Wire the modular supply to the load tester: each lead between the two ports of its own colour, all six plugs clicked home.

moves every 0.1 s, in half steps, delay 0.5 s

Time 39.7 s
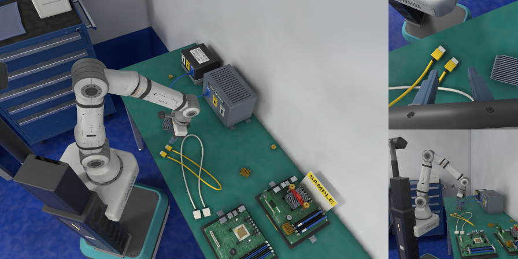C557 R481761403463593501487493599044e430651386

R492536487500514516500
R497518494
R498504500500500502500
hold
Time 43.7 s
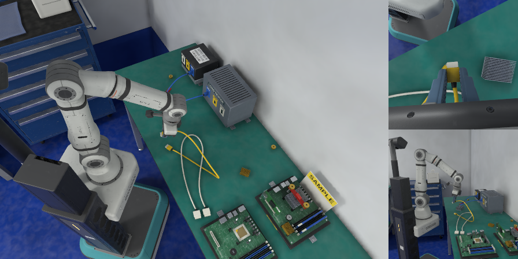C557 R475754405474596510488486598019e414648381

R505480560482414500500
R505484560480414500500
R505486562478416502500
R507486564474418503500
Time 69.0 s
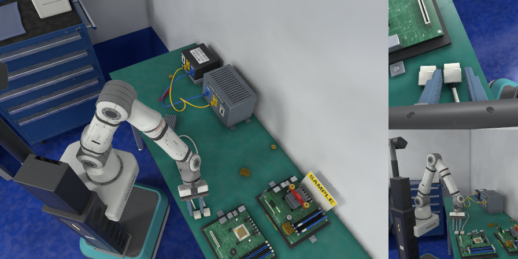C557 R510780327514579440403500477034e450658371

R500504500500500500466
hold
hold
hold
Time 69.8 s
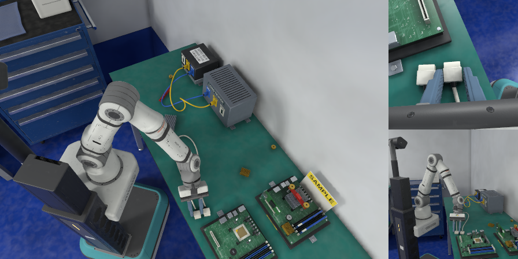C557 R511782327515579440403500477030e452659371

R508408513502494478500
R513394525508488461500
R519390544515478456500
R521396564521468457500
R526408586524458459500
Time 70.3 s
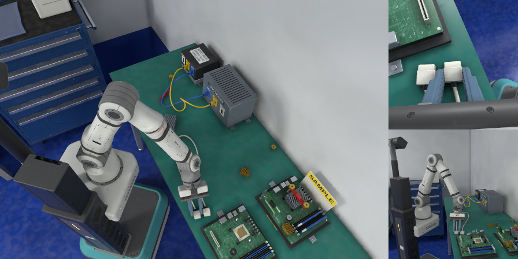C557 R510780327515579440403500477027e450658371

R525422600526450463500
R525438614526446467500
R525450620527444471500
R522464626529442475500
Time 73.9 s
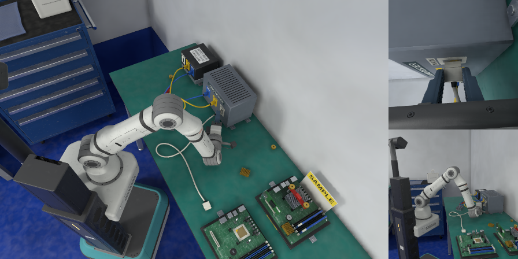C557 R536766442516499599503600501027e484684382

R509500505
hold
hold
hold
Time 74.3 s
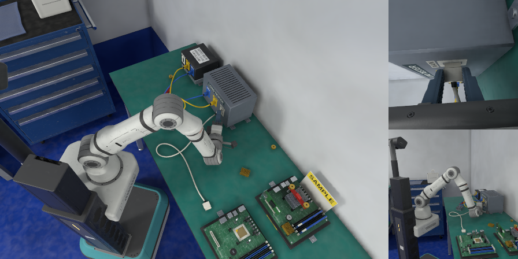C557 R537765442516499599503600500027e485684382

R509500505
R511500507
R513500509
R513500511500504500500
R511500511
R511500511
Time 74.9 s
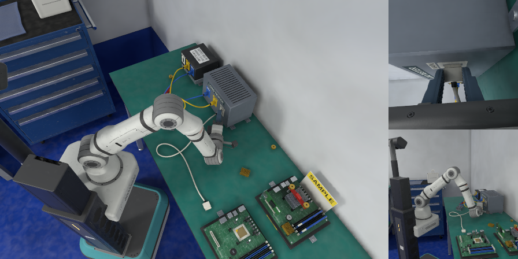C557 R538765442516499599503600501027e485685383

R513500511
R511500511
R507500505
R502500502502502500500
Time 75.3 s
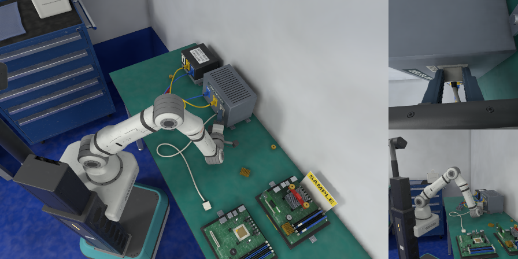C557 R539765443516499599503600500027e485685383

R500500500
hold
hold
R500500500500500500513
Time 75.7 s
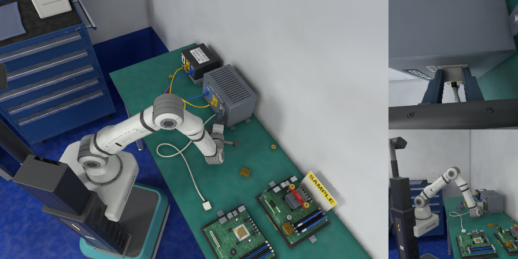C557 R539765443516499599502600500027e485685383

hold
hold
hold
R497500490
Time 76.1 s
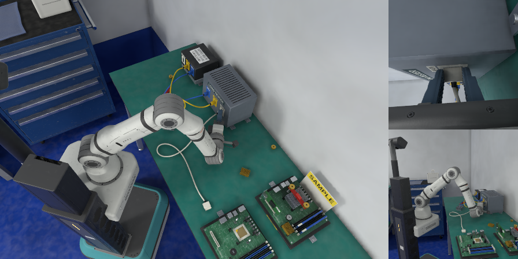C557 R539765443516499599502600501027e485685383

R493500473
R488486449498506500500
R486464427496514502500
R486450415486526504500
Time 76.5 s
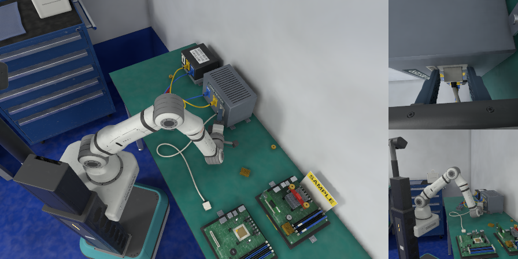C557 R539765443516499599502600501040e485685383

R492454414472538503500
R493462418460542502512
R493472416452542503500
R492480410450542506500
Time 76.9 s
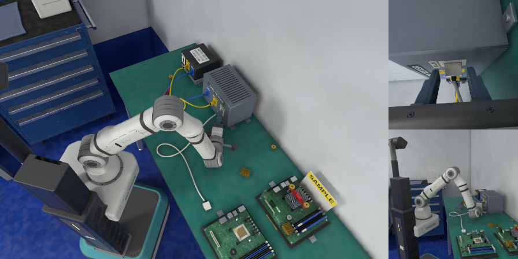C557 R538765437518499598502600500040e484683379

R492486408451542508500
R492492408451542508500
R492498408451542510500
R489502405451544512500
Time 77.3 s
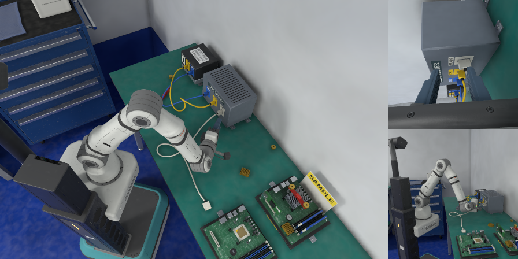C557 R536756420541516590498598483040e465666372

R487506403453544513500
R485510403454544517500
R485514401454544519500
R485516399456544519500
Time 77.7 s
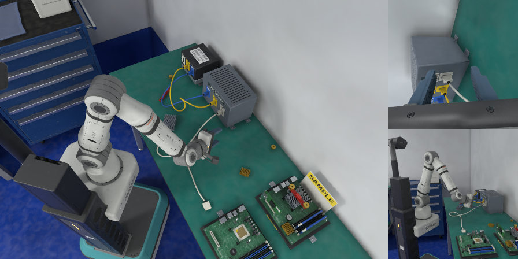C557 R534752400563546562484586452052e440653374

R481522400456544523500
R479530400458544525500
R479536400459542527500
R477546406461540531500
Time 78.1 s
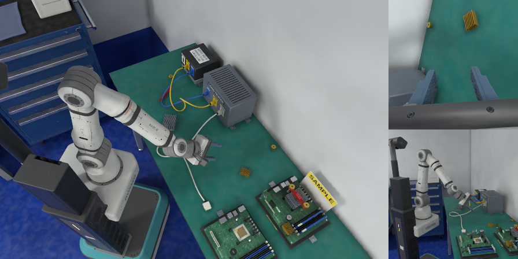C557 R531754380571567522459564435052e424649377

R479556418465536532500
R483560441475526527500
R490558465486514520500
R496542484495506513500
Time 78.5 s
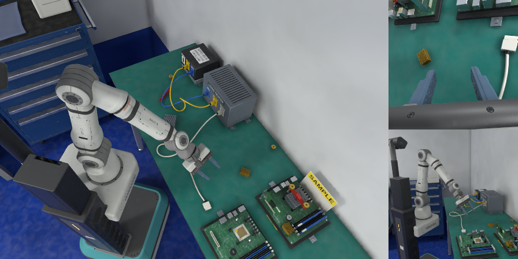C557 R526758359559577478430536438052e424649378

R500522496
hold
hold
hold
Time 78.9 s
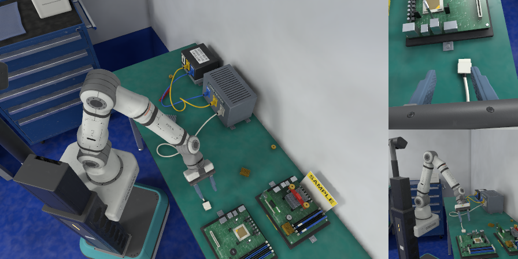C557 R522767343536578449413509451052e440653377

hold
R501506490500504500486
R500514482500508500500
R500520480500508500500
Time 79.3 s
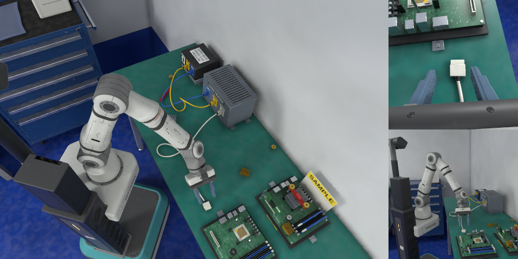C557 R521774339528579445411500455052e447656376

R498520486500508500500
R497518494
R498518500
R498516500
R500514500
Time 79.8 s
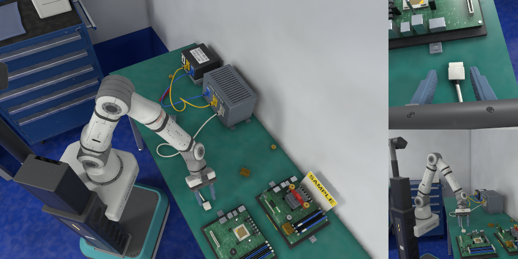C557 R521776337526579444409500458045e448657376

R500512500
R500508502
hold
R500502500
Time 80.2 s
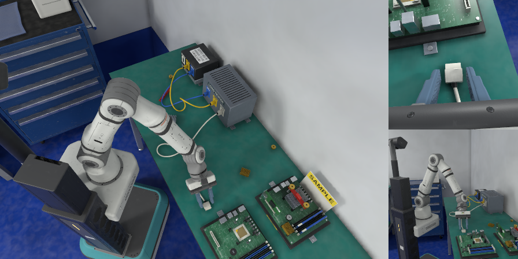C557 R521780336524579443408500461038e452659375

R500502500500500500462
hold
hold
hold
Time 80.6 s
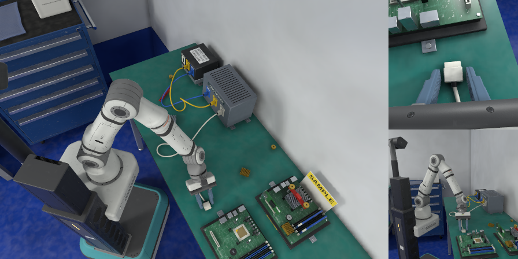C557 R521782336525579443408500461038e454660374

hold
hold
R502472502
R501440508500498496500
R498406520494492487500
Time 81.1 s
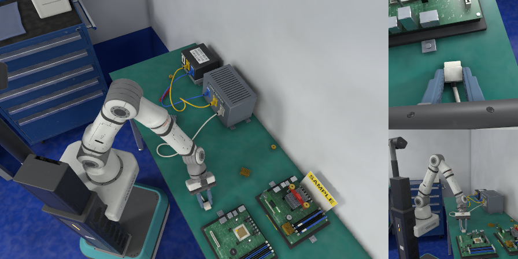C557 R521782336525579443408500461027e454660375

R496392537490484479500
R494394557484476482500
R488404574481470490500
R484420588480466498500
R479432599478462504500
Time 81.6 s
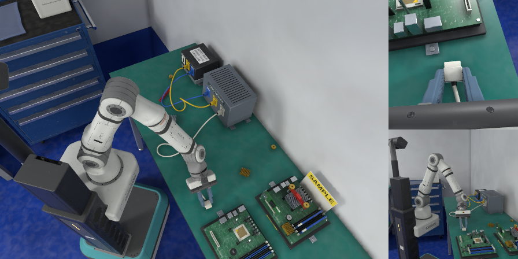C557 R521776337526578443408501460027e449657375

R478444607477458507500
R478454611473456507500
R477462615471456507500
R475468618469456510500
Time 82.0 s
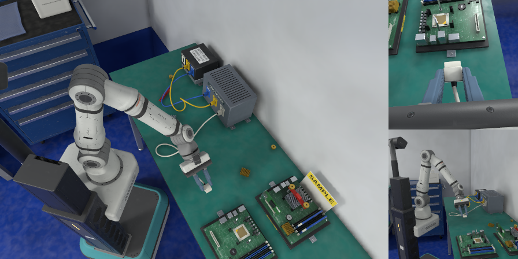C557 R519755348544568441416507445027e428650380

R475474620467454512500
R475478620465454512500
R475482621463456510500
R473486622461458508500
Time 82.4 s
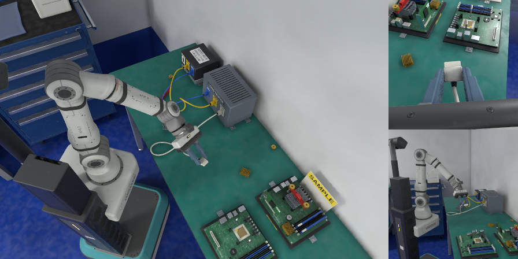C557 R515743367556561444433495426027e412648381

R473490622459458509500
R473492622457462509500
R474494624455466507500
R474498624454468503500
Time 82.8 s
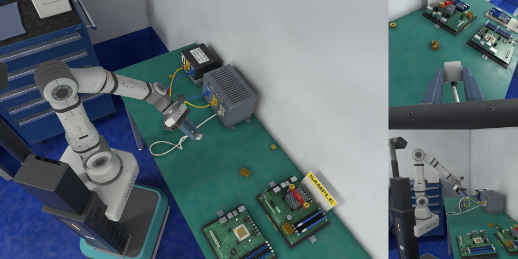C557 R509736391570553451460472413027e408648380

R473500622456470501500
R473502622456474501500
R473506622456480499500
R471508620457482497500
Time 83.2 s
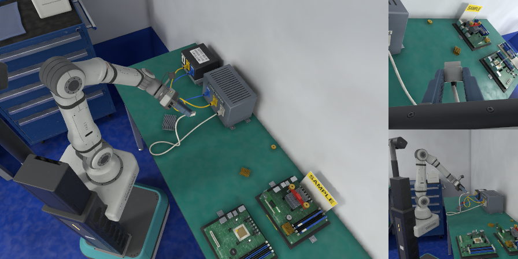C557 R503733416580544460489445417027e412648386

R471510620461486496500
R473512618465488496500
R475516618467492494500
R475520616469494493500
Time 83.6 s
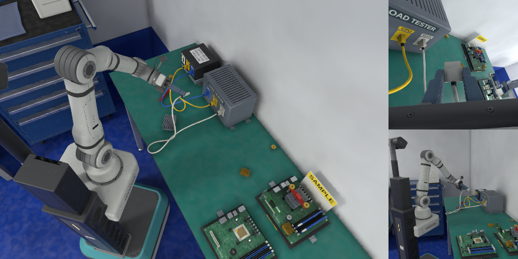C557 R496732445588532466508419442027e417651402

R475524616473496493500
R475528616477498493500
R476536613481500494500
R480544609485500494500
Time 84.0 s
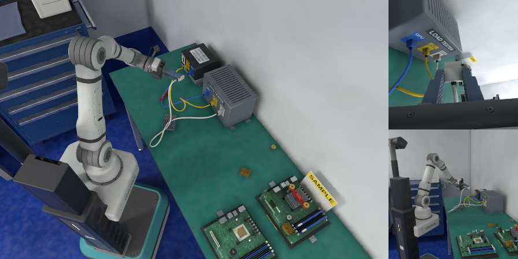C557 R490734470592520468510405469027e419659424

R485552604487502493500
R491562598491504495500
R501574580494506497500
R510576557
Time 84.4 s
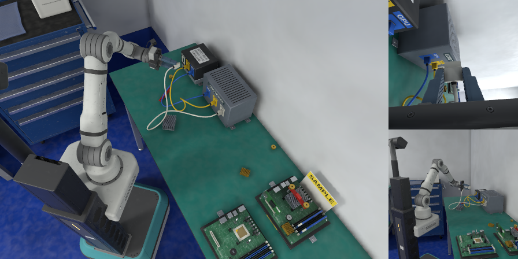C557 R485739495594509467506401489027e418673445

R518568534500504498500
R520552520
R513530509
hold
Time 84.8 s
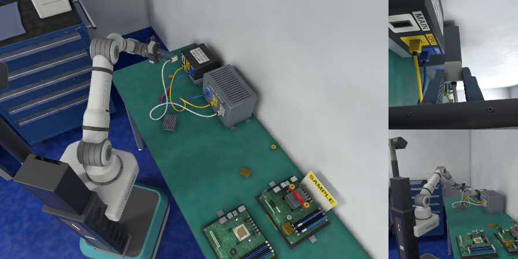C557 R481750517593502464502400498027e417694464

hold
R500498500
hold
R500498500500502500500
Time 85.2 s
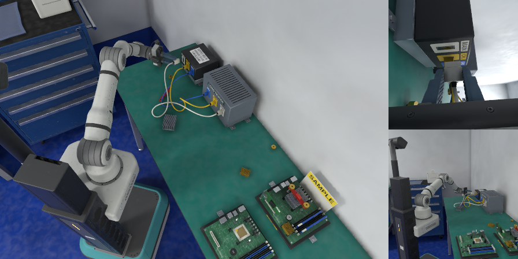C557 R484764526592501461500400500027e419713472

R504498502
R513500505500500502500
R517500508500500502500
R515500508
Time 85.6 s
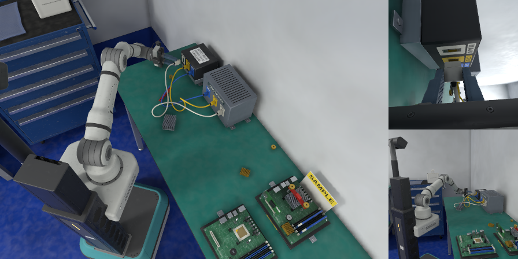C557 R484765526592501461500400499027e420713473

R513500507
R508500503
R506498503
R504500504
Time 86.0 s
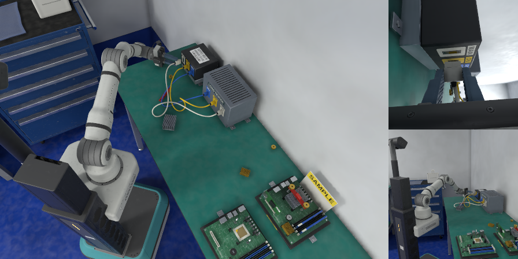C557 R485765527592501461501400499027e420714473

R506500503
R506500503
R508498503
R510500503500498500500
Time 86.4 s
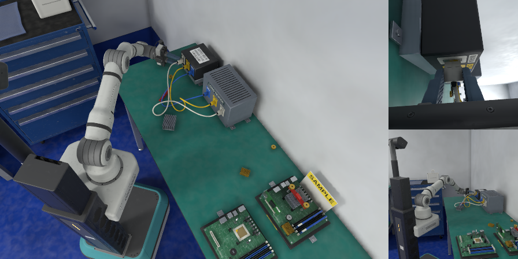C557 R488765528592501460501400499027e422716473

R508500503
hold
hold
hold
